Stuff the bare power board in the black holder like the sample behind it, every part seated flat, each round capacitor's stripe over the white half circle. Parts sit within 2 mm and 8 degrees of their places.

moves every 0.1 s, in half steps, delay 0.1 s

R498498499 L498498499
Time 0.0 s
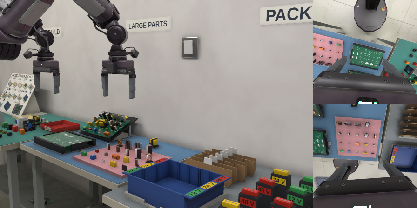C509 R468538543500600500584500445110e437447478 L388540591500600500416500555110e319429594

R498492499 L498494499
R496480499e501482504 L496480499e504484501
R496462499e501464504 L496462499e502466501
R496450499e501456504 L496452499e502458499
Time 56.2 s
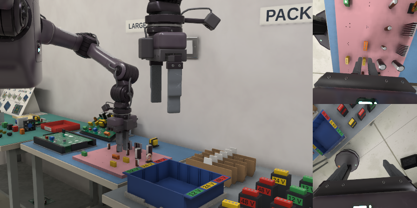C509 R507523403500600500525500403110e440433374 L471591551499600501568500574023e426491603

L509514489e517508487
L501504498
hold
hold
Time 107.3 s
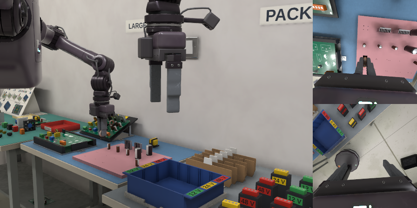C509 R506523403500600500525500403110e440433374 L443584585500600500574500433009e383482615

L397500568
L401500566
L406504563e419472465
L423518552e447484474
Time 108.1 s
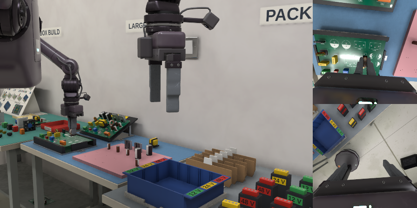C509 R506523403500600500525500403110e440432375 L408589609500600500574500433009e352471605

hold
L498498499502500499500
hold
hold
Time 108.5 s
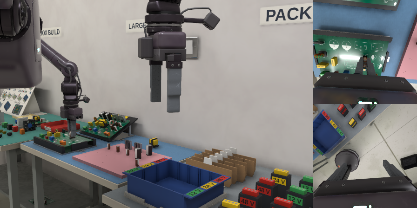C509 R506523403500600500525500403110e440432374 L407591609500600500574500433009e353471606

hold
hold
L501500498
hold
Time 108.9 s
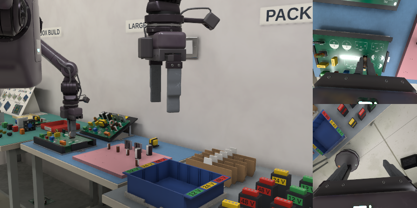C509 R507523403500600500525500403110e440432375 L407591609500600500574500433009e353471606

L501498498
L499498498
hold
hold
L498502501
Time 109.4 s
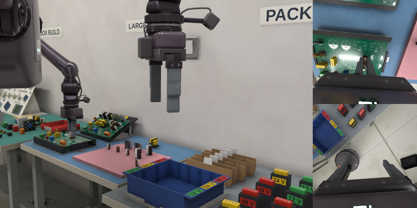C509 R506523403500600500525500403110e440432374 L408591609500600500574500433009e353471606

L498506501
L497506497
L494502495
L495502497
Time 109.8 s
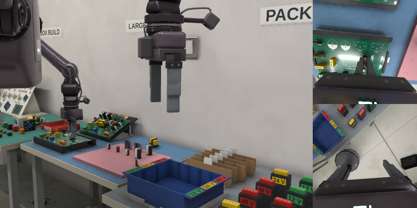C509 R506523403500600500525500403110e440432374 L407592609500600500574500433009e354471606

L498506499
hold
hold
L498500499
hold
L498500499500500500509
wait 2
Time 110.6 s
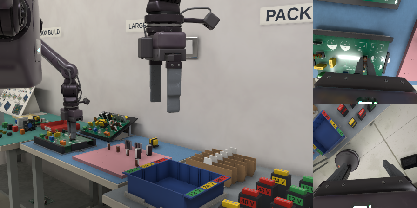C509 R506523403500600500525500403110e440432374 L407593609500600500574500433009e354471607

hold
hold
hold
L500490500
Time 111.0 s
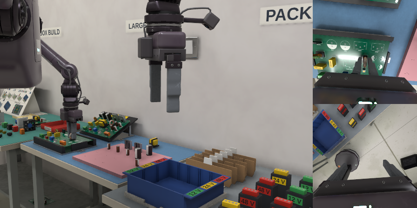C509 R506523403500600500525500403110e440432374 L407593609500600500574500433018e354471607

L499474498
L499460498
L501452498
L516460491500498500508
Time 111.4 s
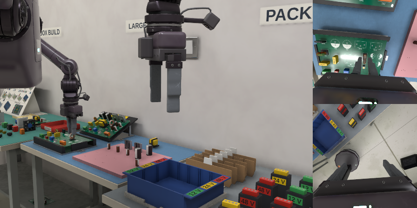C509 R507523403500600500525500403110e440432375 L407588609500600500574500433018e351470605

L539480482500496500500
L565496473500492500500
L589500462498488501500
L604500455498486501500
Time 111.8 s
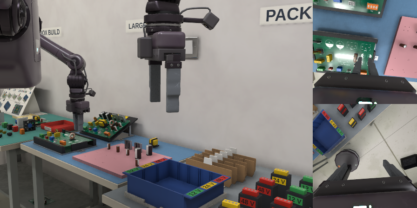C509 R506523403500600500525500403110e440432375 L416583605500600500576500435018e355471607

L609502454500486500500
L604512455502486499500
L592530459502488499500
L570538467500490500500
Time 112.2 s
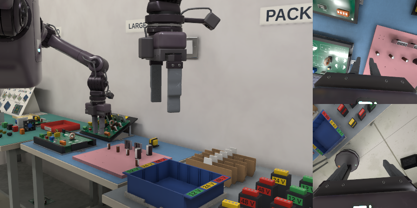C509 R507523403500600500525500403110e440432374 L442586595500600500583501445026e377480614

L546534478499494498500e564520498
L522522489e537508498
L507508496499498498500
hold
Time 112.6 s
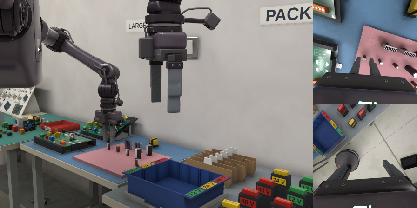C509 R507523403500600500525500403110e440432374 L451592591500600500585500448026e392485614

L496498501500500500500
hold
hold
hold
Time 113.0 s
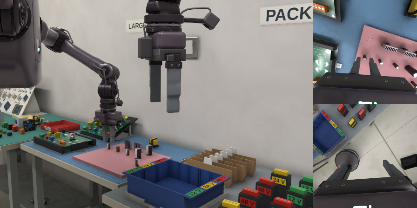C509 R506523403500600500525500403110e440432374 L451592591500600500586500448026e392485614

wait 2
L496498499
hold
L498500501
hold
L498502499
